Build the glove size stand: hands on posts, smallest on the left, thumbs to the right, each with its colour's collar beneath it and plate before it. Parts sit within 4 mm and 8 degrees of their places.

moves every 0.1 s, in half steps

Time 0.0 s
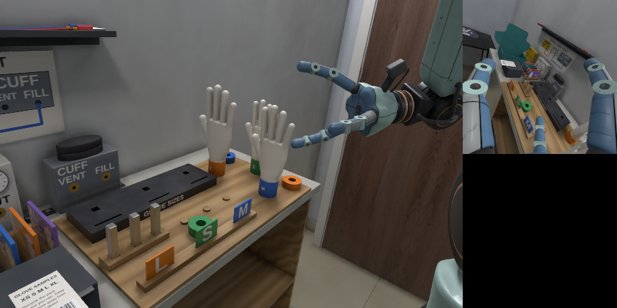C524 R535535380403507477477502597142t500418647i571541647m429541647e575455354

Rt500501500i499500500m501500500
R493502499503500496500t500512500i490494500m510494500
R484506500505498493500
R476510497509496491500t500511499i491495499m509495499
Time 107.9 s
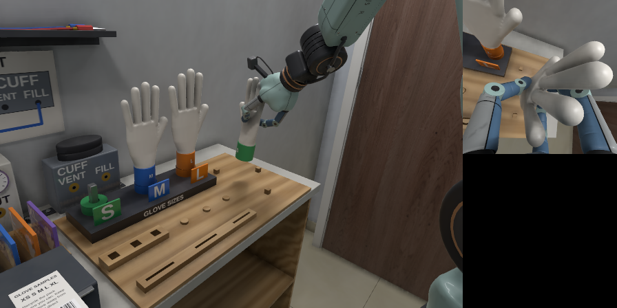C524 R518557442459574553580502559020t500477647i512510644m488510644e557452345

R437460423500532504500
R436464423498532505500i497486495m500490498
R434466424498532505500
R431468428499532503500m499490498
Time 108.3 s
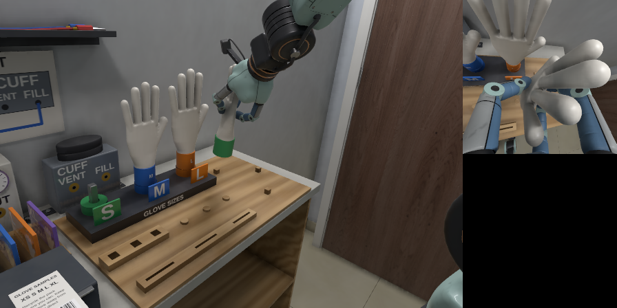C524 R502547424473572564594504534020t500476647i513509644m488509644e557447328

R428472430497534499500
R426474431496536497500i497487495m498490498
R427476437497534495500
R425478441496534493500
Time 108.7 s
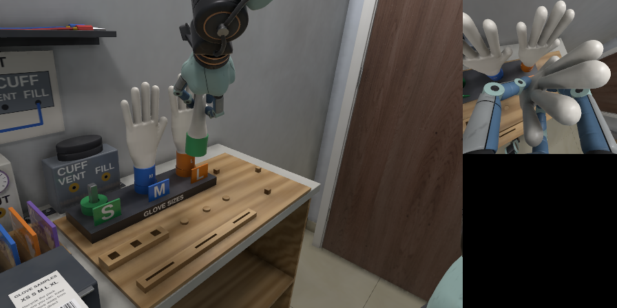C524 R486542409494573568600501508021t500476647i513509644m487509644e554448326

R425480445496534493500
R424482448498534492500
R423484451498534492500
R419486451499534494500t500518492i498487496m498491499
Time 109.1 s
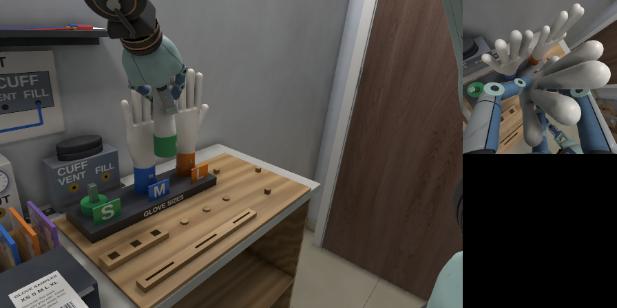C524 R472538399513574566599496485021t500476647i513509644m487509644e538453329

R414488456502534495500
R407492459504534498500
R403502468504534503500
R401512477503534505500
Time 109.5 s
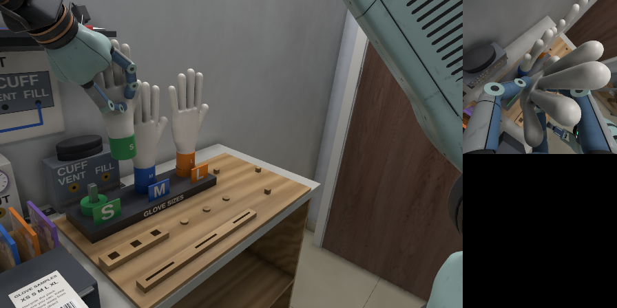C524 R452537389531573561591495459021t500476647i513509644m487509644e515468330

R411532487504534507500
R427558499503534505500
R451566506502528504500
R477558508503520501500
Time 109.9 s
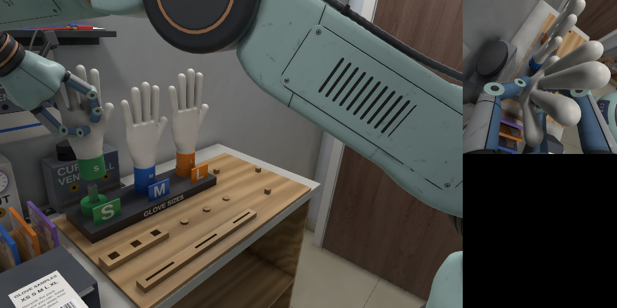C524 R436549388544573552577498437021t500476647i513509644m487509644e494494334

R493536504502512499500
R498514501
hold
R501498502
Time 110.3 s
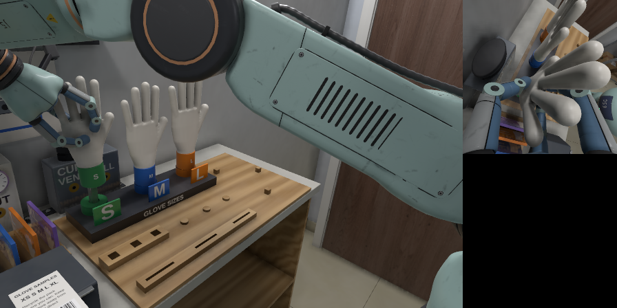C524 R436553388547572551575498434021t500476647i513509644m487509644e491500335

hold
hold
hold
R501494502496492502500
R502488504492484502500
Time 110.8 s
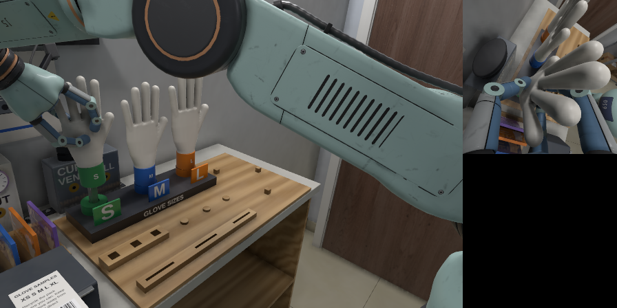C524 R436552388545573552577498436021t500476647i513509644m487509644e492498335

R504490503490482503500
R501498502490484503500
R500500500495490503500
R500500500
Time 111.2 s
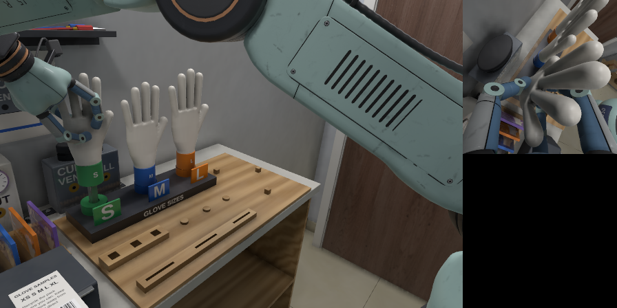C524 R436552389538577551583496444021t500476647i513509644m487509644e496491335

hold
hold
R501504502
R501508502
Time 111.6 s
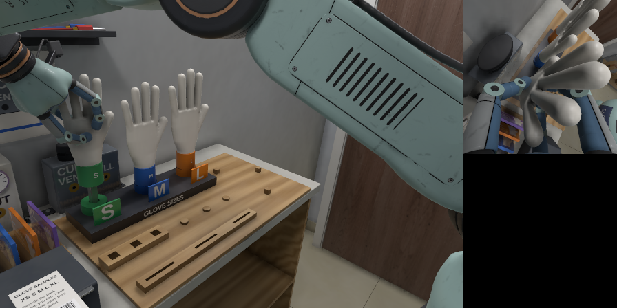C524 R436552389538577552583496445021t500476647i513509644m487509644e496491335

R501510502
R500510500
R500510500
R500508500
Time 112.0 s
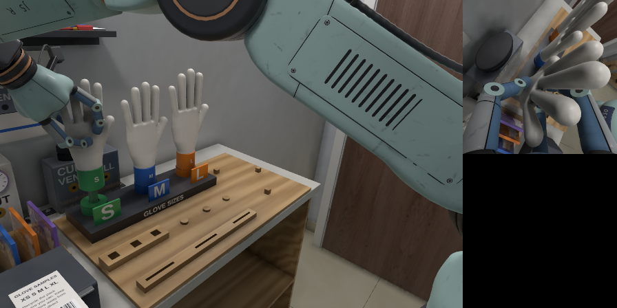C524 R436555389538577552583496445021t500476647i513509644m487509644e496491335

R500504500
hold
hold
R499512498
R499522498499498498500
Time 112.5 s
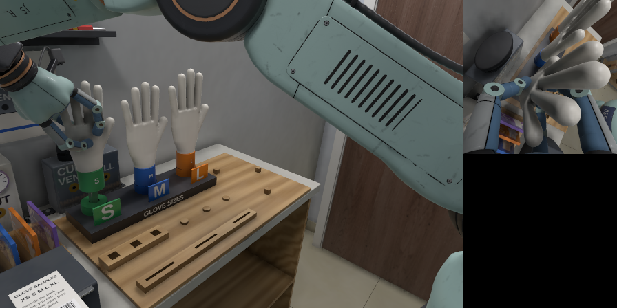C524 R436555389538577552583496445021t500476647i513509644m487509644e496491335

R499528498
R500528500502500499500t500514494i496494497m499493499
R500524500t500505498i499497499m500498500
R500516500t500499500i501500500m499501500
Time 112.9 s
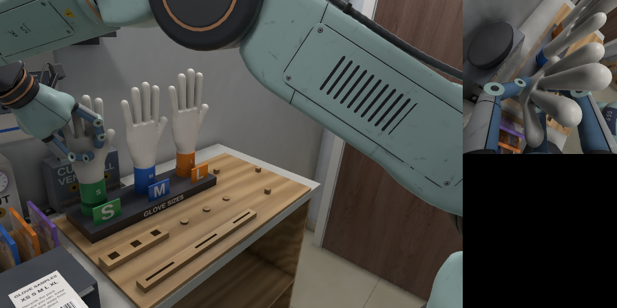C524 R436562389538576552584495445021t500476647i512510644m487509644e495494335

R500508500t500497500i504501500m497502500
R500504500t500495500i505502500m495502500
Rt500486499i519508501m483508501
Rt500489499i518508502m484508502
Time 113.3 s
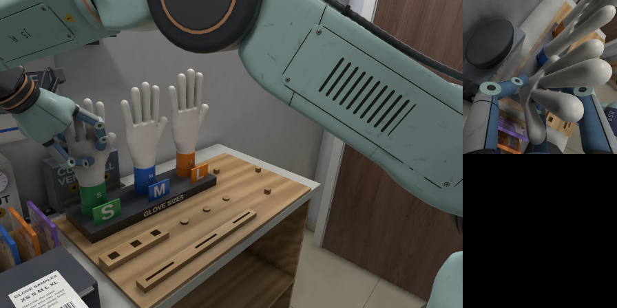C524 R436563389538576552584495445035t500469647i519513645m481512645e495494335

Rt500494500i513506502
Ri505502501m494503501
R499496498t500501500
R493484488i501500500
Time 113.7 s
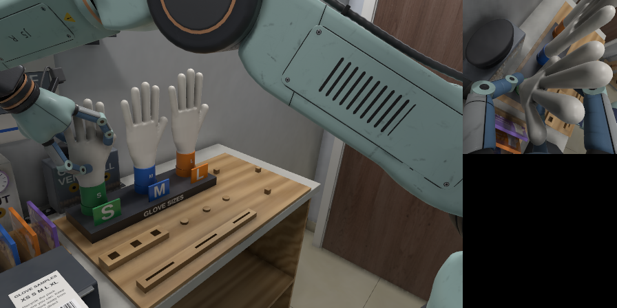C524 R436563389538576552584495445057t500463647i531518647m469519646e495494335

R485468476m499500500
R478460464
R478458451
R486452437
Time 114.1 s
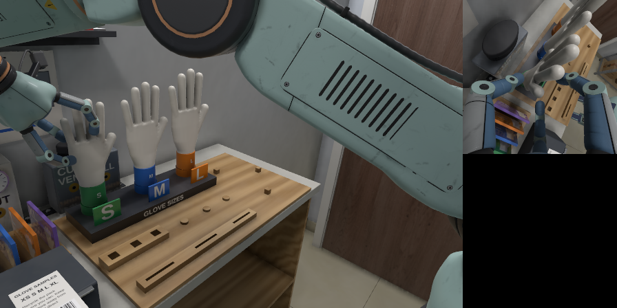C524 R432555381538576552584496445057t500463647i532519647m468519646e493495331

R499446428
R519446426
R538452427
R552460433
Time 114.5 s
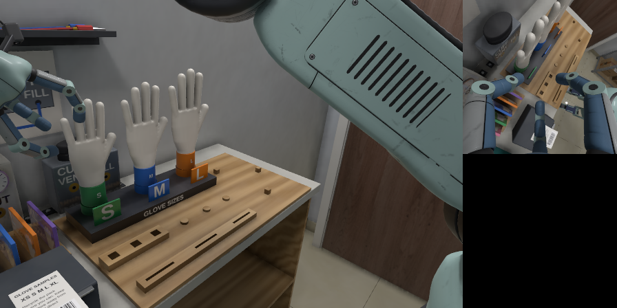C524 R435543365538576553584496446057t500463647i532519647m468519646e498484323

R558466439497502499500
R553474451
R540482465
R523492483
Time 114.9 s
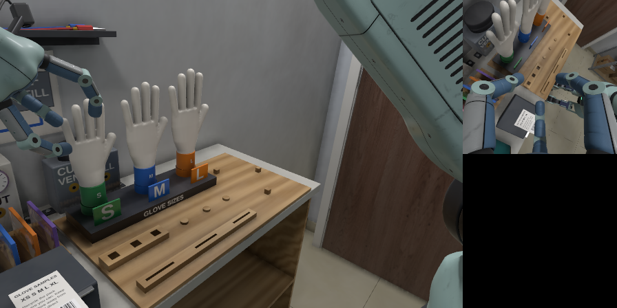C524 R446538355538576552584496445057t500463647i532519647m468519646e508471319

hold
R500502500
hold
hold
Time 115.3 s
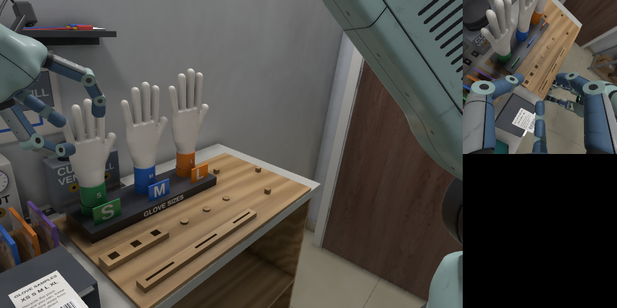C524 R447537354538577552583495445057t500463647i532519647m468519646e509471319

hold
hold
hold
hold
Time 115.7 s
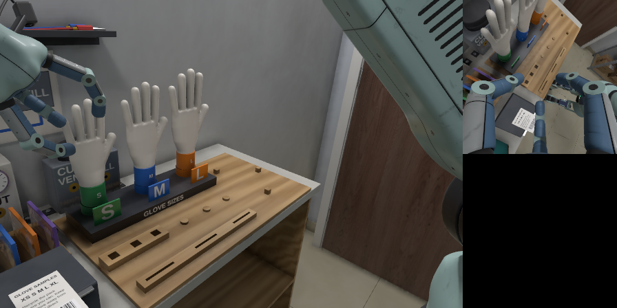C524 R447537354538577552583495445057t500463647i532519647m468519646e509471319

hold
hold
hold
hold
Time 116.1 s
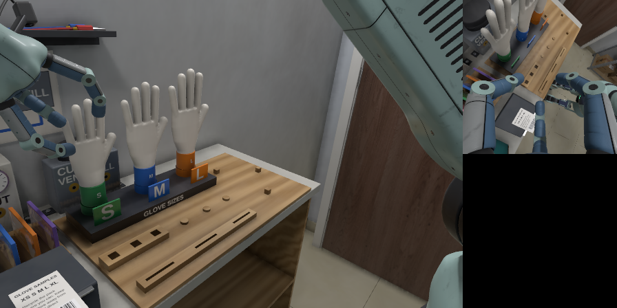C524 R447537354538577552583495445057t500463647i532519647m468519646e509471319

done
